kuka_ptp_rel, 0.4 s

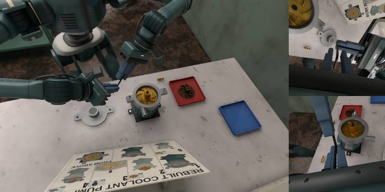R joints 100 51 -98 103 -46 51 -54, 458 -74 201, 0 77 -64, 100 2 2, 4. L joints 95 30 -81 98 -70 64 -111, 452 -34 237, 1 -64 -77, 2 -77 64, 20. Torso joints 384. Base. Camera 756 -215 705, -35 36 -86, 62 78 7

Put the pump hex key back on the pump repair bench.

R: PTP_REL {A1 -0.69, A2 1.93, A3 0.29, A4 -0.07, A5 0.39, A6 1.25, A7 -1.84}
R: GRIP(0.5)
L: PTP_REL {A1 1.13, A2 1.39, A3 0.53, A4 0.35, A5 1.54, A6 1.16, A7 -0.53}
L: GRIP(23.5)
